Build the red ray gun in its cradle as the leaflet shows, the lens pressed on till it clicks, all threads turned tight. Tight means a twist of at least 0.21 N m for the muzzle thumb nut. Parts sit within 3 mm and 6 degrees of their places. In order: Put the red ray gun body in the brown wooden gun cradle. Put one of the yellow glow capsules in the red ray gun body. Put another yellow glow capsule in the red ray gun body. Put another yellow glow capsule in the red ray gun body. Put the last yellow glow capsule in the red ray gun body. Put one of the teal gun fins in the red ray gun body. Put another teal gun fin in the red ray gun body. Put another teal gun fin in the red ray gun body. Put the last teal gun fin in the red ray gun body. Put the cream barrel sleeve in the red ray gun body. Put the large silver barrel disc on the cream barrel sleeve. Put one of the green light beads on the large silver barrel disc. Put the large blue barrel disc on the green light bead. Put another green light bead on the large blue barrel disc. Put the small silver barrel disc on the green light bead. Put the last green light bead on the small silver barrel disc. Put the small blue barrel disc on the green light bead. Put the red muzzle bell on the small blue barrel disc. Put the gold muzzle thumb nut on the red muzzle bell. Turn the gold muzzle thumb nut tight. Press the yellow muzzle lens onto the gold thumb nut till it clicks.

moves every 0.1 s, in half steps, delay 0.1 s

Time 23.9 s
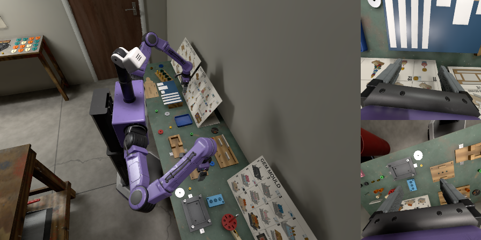C551 R529719346494600499476500597094e469701305 L513764550490600498484500599094e453658547

R567558444480444544500
R572560436474440545500
R572560433469440542500e581446555
R573560431467442538500e583468559
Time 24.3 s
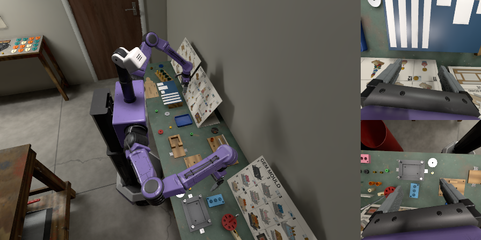C551 R542730335469593480444500583094e481692311 L514765550490599498484500599094e453658547

R574566434467448531500e577496554
R574572437472456524500e568518549
R574578441476464518500e561530546
R571580444479470513500e556536545
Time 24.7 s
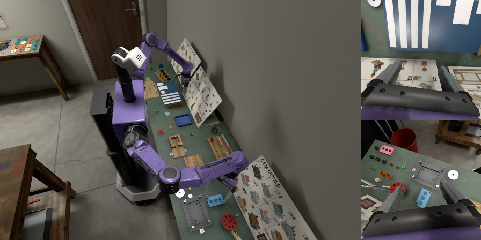C551 R557744322462578450420499560094e499690324 L514765550490599498484500599094e453658547

R572582447480472508500e552546545
R572580447480472508500
R571580449480472508500
R569578452481474507500
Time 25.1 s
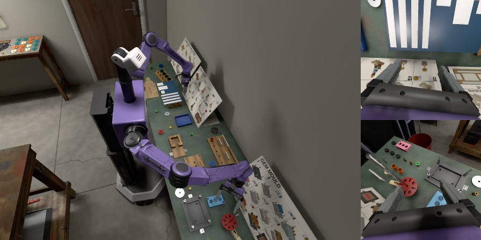C551 R568757313465569437412499548094e507697331 L514765550490600498484500599094e453658547

R556564460483478503500
R541546472487482501500
R523522484
R511508495
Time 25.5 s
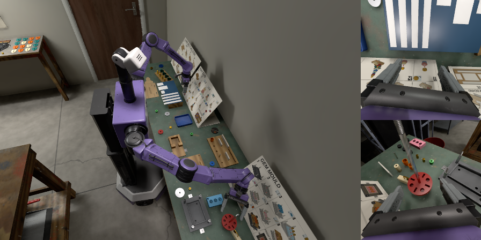C551 R578768306470562427407499537094e514707341 L514765550490599498484500599094e453658547

hold
hold
hold
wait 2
R497504493
